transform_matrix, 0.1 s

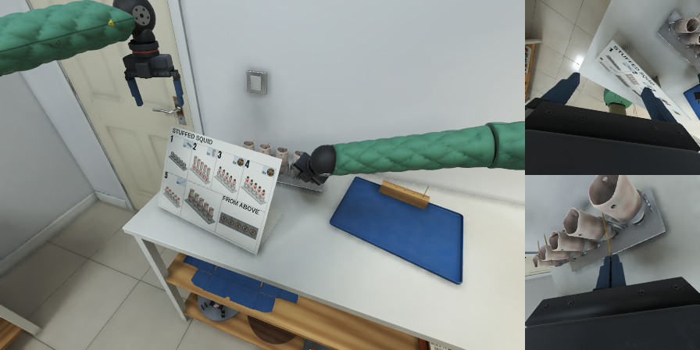R 808 -146 99, 64 14 -76, -40 -78 -48, 1. L 806 300 374, 0 0 -100, 0 -100 0, 110. Base. Camera 151 1 633, 77 0 -63, 0 -100 0
right matrix: 0.660 -0.395 0.639 0.808 -0.608 -0.781 0.145 -0.146 0.442 -0.484 -0.756 0.099; gripper: 0.001
left matrix: 1.000 0.000 -0.001 0.806 0.000 -1.000 0.000 0.300 -0.001 0.000 -1.000 0.374; gripper: 0.110
base: 0.000 0.000 0.000

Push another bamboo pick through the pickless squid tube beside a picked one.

right matrix: 0.704 -0.318 0.634 0.797 -0.571 -0.786 0.240 -0.147 0.422 -0.531 -0.735 0.104; gripper: 0.000
left matrix: 1.000 0.000 -0.001 0.806 0.000 -1.000 0.001 0.299 -0.001 -0.001 -1.000 0.374
